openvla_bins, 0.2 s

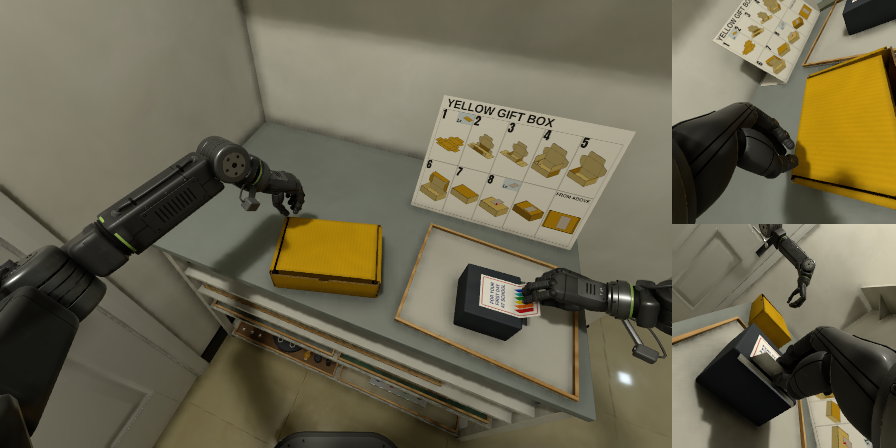R 385 149 602, -36 33 87, -84 -52 -16, 0, tips 12 37 102, 20 44 105, 5 44 105, -8 33 51, -18 34 46. L -101 -31 676, 0 62 78, -85 41 -33, 7, tips 13 -30 104, 18 -49 105, 3 -49 105, -11 -50 102, -23 -51 92. Base. Camera 1421, 0 -63 -78

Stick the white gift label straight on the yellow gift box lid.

128 126 125 128 128 128 0 128 128 128 128 128 128 128 128 128 128 129 126 128 128 127 128 128 128 128 128 128 22 128 128 128 128 128 128 128 128 128 128 128 128 128 128 128 128 128 128
